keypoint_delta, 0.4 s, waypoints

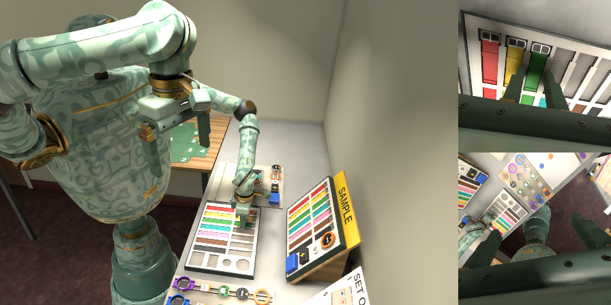R -89 302 458, 3 100 -2, -64 0 -77, 110. L 49 851 815, 0 100 0, -17 0 -99, 31. Base. Camera 885, 0 55 84, 100 1 0

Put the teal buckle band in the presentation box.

R500500500 L505459529501499499501500499 B500500500
